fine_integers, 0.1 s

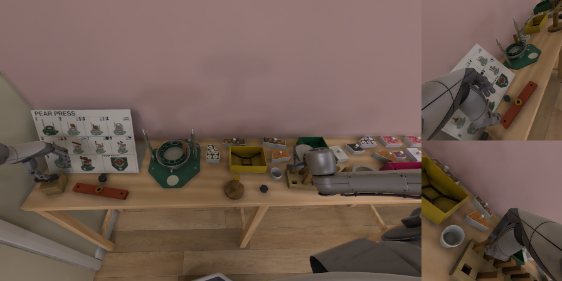R 474 -498 932, 0 -19 -98, 94 -34 7, 2, tips 16 36 135, 18 60 136, 7 47 80, -11 43 71. L 606 400 1058, 0 0 -100, -72 70 0, 48, tips 13 -18 134, 24 -83 136, 6 -83 135, -11 -84 131. Base. Head -15 48. Camera 131 -21 1598, 64 -17 -75, -26 -97 0
47412,-49802,93167,24396,17084,-1672,157,1607,3575,13465,1774,5984,13600,684,4719,8012,-1063,4312,7121,60633,40043,105751,12247,-28899,-17,4834,1330,-1838,13398,2446,-8278,13574,632,-8307,13499,-1119,-8381,13134,0,0,0,-2628,8389

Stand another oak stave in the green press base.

47419,-49781,93187,24394,17085,-1673,0,2007,6775,12065,2374,2984,12000,684,4719,7712,-1063,4312,6821,60635,40028,105753,12249,-28897,-17,4841,1344,-1799,13355,2441,-8272,13576,632,-8327,13504,-1126,-8444,13130,-21,-10,4,-2602,8382
